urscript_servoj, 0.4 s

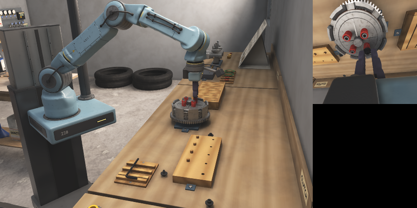R joints -41 47 -22 68 -6 80 141, 606 311 114, 0 0 -100, -58 82 0, 14. Torso joints 483. Base. Camera 1305 -438 460, -73 59 -35, 64 77 -5
servoj([-0.7116, 0.8218, -0.3810, 1.1907, -0.0982, 1.3963, 2.4589])
rq_move(207)
set_torso([0.483])
set_base([0.000, 0.000, 0.0000])

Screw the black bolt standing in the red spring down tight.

servoj([-0.6011, 0.8157, -0.1578, 1.1563, -0.2705, 1.3918, 1.6783])
set_base([0.000, 0.000, -0.0002])
